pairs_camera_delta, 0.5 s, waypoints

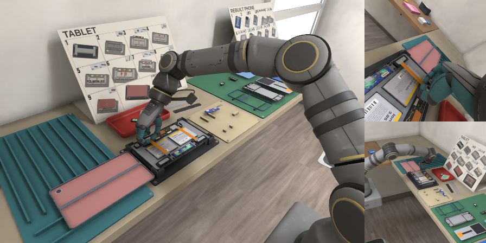R -89 57 651, 0 84 54, -72 38 -59, 0, tips 15 31 90, 15 47 92, 5 37 56. Base. Camera 1303, 4 -82 -57

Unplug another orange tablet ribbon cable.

position x=-2 y=+12 z=+6 grip=+1 thumb thumb_x=+0 thumb_y=+4 thumb_z=-1 index index_x=+0 index_y=-3 index_z=-2 middle middle_x=+0 middle_y=+0 middle_z=-1 | base forward=+0 left=+0 turn_left=+0.0
